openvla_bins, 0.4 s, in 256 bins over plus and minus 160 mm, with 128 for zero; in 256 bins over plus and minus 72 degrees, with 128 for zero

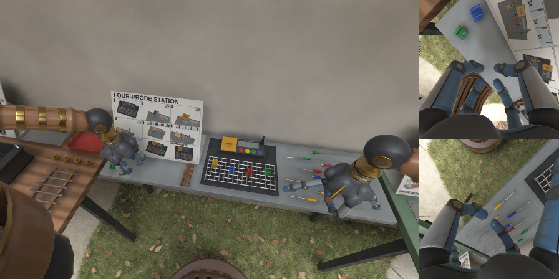R 412 210 658, 0 64 77, 21 -75 63, 16, tips 0 -18 163, 146 0 158, 0 18 163, -146 0 158. L -343 103 823, 2 57 82, -1 -82 57, 38, tips 0 29 179, 29 0 179, 0 -29 179, -28 0 179. Base. Camera 770, 0 -64 -77

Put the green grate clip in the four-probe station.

128 128 128 128 128 128 20 128 128 128 128 128 128 128 128 128 128 128 128 63 125 132 129 126 126 50 128 128 128 128 128 128 128 128 128 128 128 128 128 128 128
